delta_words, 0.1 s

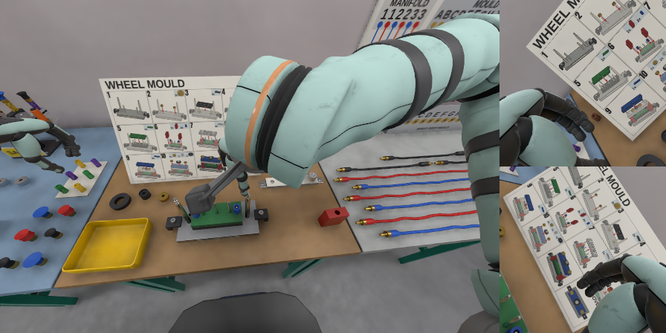R -21 247 188, 2 100 3, -43 -2 90, 63, tips 12 2 105, 20 77 106, 6 77 105. L -363 251 224, 0 100 0, 10 0 -100, 30, tips 13 -18 105, 20 -60 105, 6 -61 106. Base. Head -6 39. Camera 1305, 2 76 65, 100 -2 0

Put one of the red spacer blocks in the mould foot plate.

R right 15 up 47 ccw 9 open 5t500497500i500503500m500503500 L right 0 tipaway 0 open 1t500500500i500501500m500500500 B500500500 E501500
